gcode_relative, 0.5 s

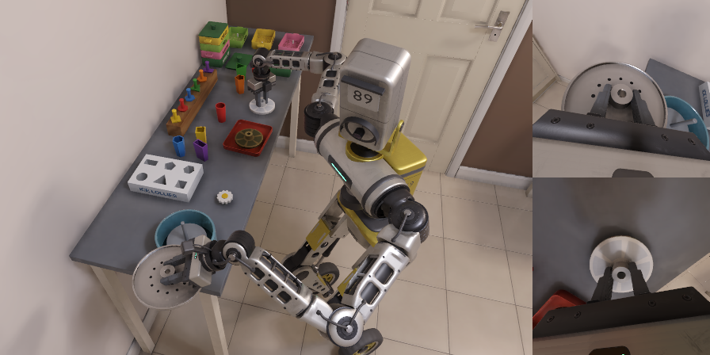R 53 -658 30, 0 0 -100, -97 -25 0, 29. L 625 63 180, 77 -36 -53, -42 -91 0, 35. Base. Camera 613 613 1044, -28 -62 -73, -91 42 0

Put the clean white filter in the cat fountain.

T1 G91 G1 X17.9 Y19.9 Z97.0 A0.1 B-0.2 C0.8 S25.8
T2 G91 G1 X0.0 Y0.0 Z0.0 A0.0 B0.0 C0.0 S25.2
